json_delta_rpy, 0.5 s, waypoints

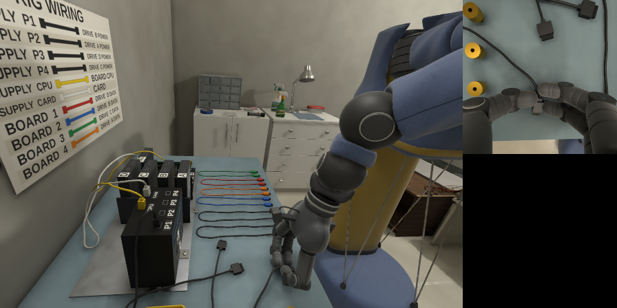R 477 -736 814, -1 -23 -97, -100 5 -1, 3, tips 0 -15 158, 15 6 158, -15 15 161. Base. Camera 787 -902 1231, -91 9 -41, 7 100 7

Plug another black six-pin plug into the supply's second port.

{"arm": {"position": {"x": 5.3, "y": -6.0, "z": 32.9}, "grip": 0.00, "thumb": {"thumb_x": 0.0, "thumb_y": 9.2, "thumb_z": -4.9}, "index": {"index_x": 0.0, "index_y": -4.0, "index_z": -2.0}, "middle": {"middle_x": 0.0, "middle_y": -11.0, "middle_z": -4.7}}}
